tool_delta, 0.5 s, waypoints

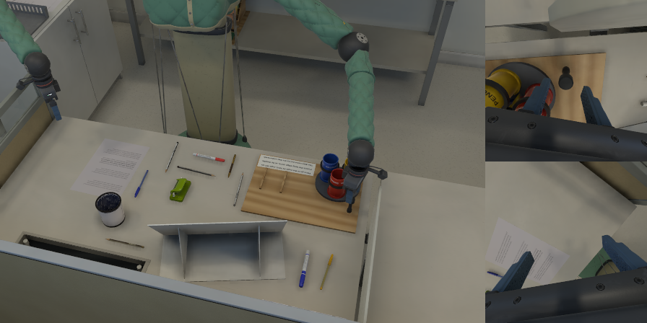R -770 1299 1540, 0 100 0, -48 0 88, 110. L 346 1414 1175, 0 100 0, -53 0 -85, 50. Base. Camera 1519, -2 72 69, 100 3 0

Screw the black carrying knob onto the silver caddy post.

R501500500500500499500 L499498532500500500460 B500500500
